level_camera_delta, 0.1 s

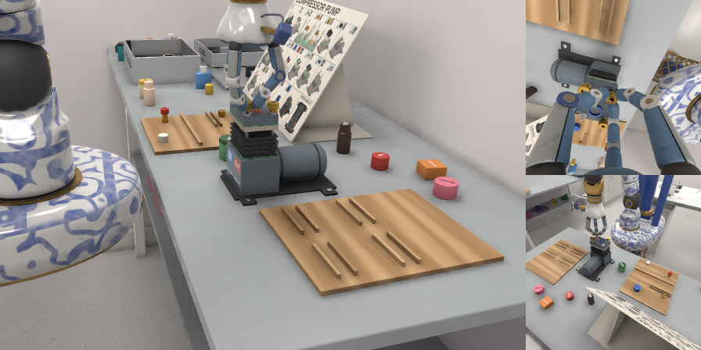R -17 239 837, 1 100 -1, -100 1 -6, 13, tips 0 -15 145, 8 7 147, -15 9 145. Base. Camera 406, 1 40 92, 100 -3 0

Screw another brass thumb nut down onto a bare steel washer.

R502500503500505500487t500508497i485490491m512492494 B500500500
